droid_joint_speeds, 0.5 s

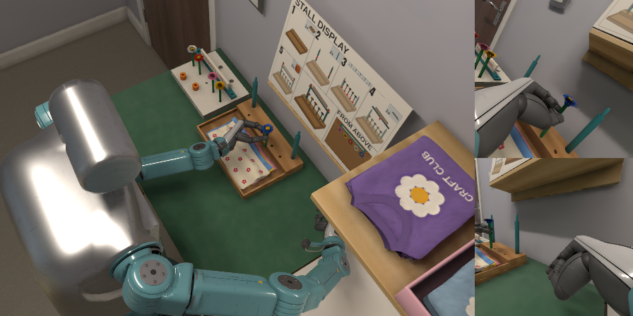R joints 76 35 -121 51 44 39 85, 611 -190 77, 8 74 -67, 90 24 37, 0, tips 21 44 80, 18 47 124, 6 44 75. L joints 12 -1 -20 90 -60 -26 142, 598 102 132, 80 -56 -19, -58 -81 -4, 3, tips 15 -37 124, 21 -56 126, 4 -55 126. Torso joints 314. Base. Camera 64 -550 1399, 28 42 -86, 85 -53 2

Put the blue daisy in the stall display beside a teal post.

[0.00, 0.00, 0.00, 0.00, 0.00, 0.00, 0.00, 1.00, 0.000, 0.000, 0.000, 0.000, 0.000, 0.000, 0.000, 0.000, 0.000, 0.25, 0.00, -0.25, -0.36, -0.27, -0.11, 0.43, 1.00, 0.000, 0.000, 0.000, 0.000, 0.000, 0.000, 0.000, 0.000, 0.000, -0.001, 0.000, 0.000, 0.000]
